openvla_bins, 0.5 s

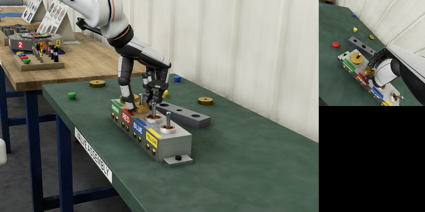R -49 -9 1138, -3 95 31, 76 -18 62, 34, tips 22 38 176, 35 93 178, 9 94 178, -14 57 88, -30 56 80. Base. Camera 1275, 3 -95 -31

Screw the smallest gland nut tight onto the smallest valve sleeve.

128 128 128 126 172 142 34 128 128 128 128 128 128 128 128 128 127 129 124 127 129 125 128 128 128
